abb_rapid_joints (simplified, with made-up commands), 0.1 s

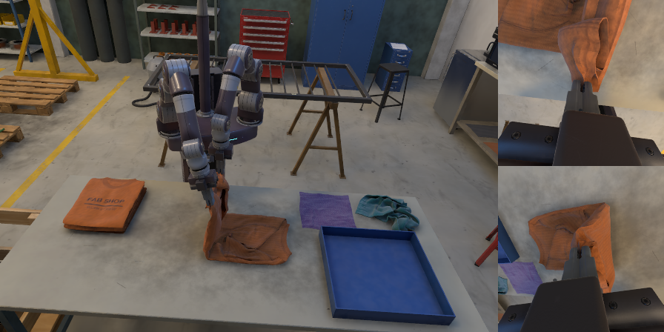R joints -1 35 0 108 24 28 7, 502 -141 1115, 18 19 -96, -43 -87 -25, 4. L joints -42 10 33 102 -1 35 15, 322 -42 1110, 1 0 -100, -46 -89 -1, 4. Torso joints 863. Base. Camera 1406 -385 1952, -74 32 -58, 37 93 5
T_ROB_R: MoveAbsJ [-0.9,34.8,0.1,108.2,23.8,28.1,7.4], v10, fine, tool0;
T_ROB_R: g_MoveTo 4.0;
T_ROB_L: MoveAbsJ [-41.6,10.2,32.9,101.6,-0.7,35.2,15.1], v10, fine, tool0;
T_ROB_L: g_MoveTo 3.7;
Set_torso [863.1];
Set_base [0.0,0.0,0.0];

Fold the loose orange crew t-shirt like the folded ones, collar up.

T_ROB_R: MoveAbsJ [1.2,33.6,0.7,109.7,24.8,27.7,4.4], v100, fine, tool0;
T_ROB_R: g_MoveTo 0.0;
T_ROB_L: MoveAbsJ [-44.1,10.9,32.5,100.7,-0.4,35.7,17.2], v100, fine, tool0;
T_ROB_L: g_MoveTo 6.0;
Set_base [6.2,13.8,0.0];
